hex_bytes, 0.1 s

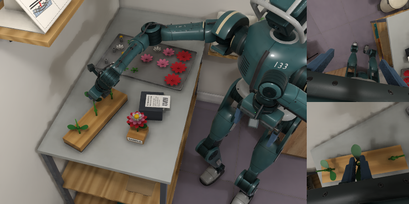R -269 1022 909, -48 82 30, 51 -1 86, 12. L 307 797 560, 0 100 0, -69 0 73, 110. Base. Camera 1197, 0 76 65, 100 0 0

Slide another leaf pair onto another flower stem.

7F37F58087F380080CFFB800800800800800800000800800800
